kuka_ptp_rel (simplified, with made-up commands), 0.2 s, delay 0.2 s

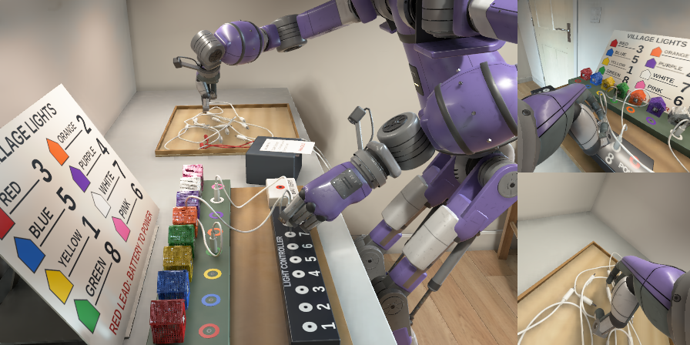R joints 88 37 -68 84 36 -112 122, 558 -284 60, 0 0 -100, 8 -100 0, 35, tips 15 12 110, 15 81 112, 6 44 74, -10 41 66. L joints 111 110 -126 127 -15 -30 154, 386 418 77, 56 -39 -73, -62 -79 -5, 1, tips 19 -34 107, 19 -55 109, 7 -45 63, -10 -43 55. Torso joints 420. Base. Camera 463 1116 465, -4 -92 -40, -100 5 -1

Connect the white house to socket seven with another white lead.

R: GRIP(35.4)
L: PTP_REL {A1 0.64, A2 -0.35, A3 -1.12, A4 -0.48, A5 -1.02, A6 -0.07, A7 0.89}
L: GRIP(0.0)
